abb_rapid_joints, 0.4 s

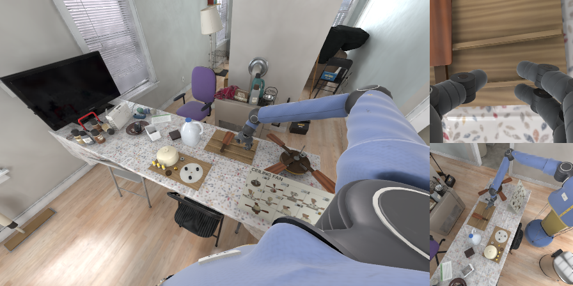R joints 80 63 -110 100 -49 -30 -92, 760 -533 883, 36 -17 -92, -80 -56 -21, 34, tips 0 -29 176, 15 27 178, -15 27 178. Torso joints 882. Base. Head -23 46. Camera 130 -41 1699, 64 -27 -72, -39 -92 0
MoveAbsJ [79.5,63.5,-109.6,100.2,-49.2,-29.5,-92.1], vmax, fine, tool0;
g_MoveTo 33.5;
Set_thumb [0.0,-28.6,176.5];
Set_index [15.2,27.4,178.1];
Set_middle [-15.2,27.5,178.1];
Set_torso [882.2];
Set_base [0.0,0.0,0.0];
Set_head [-22.9,45.8];

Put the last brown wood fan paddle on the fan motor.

MoveAbsJ [80.0,51.0,-107.4,82.6,-59.1,-9.5,-97.9], vmax, fine, tool0;
g_MoveTo 33.8;
Set_thumb [0.0,-28.9,176.6];
Set_index [15.2,27.6,177.5];
Set_middle [-15.2,27.9,178.6];
Set_head [-22.8,45.8];
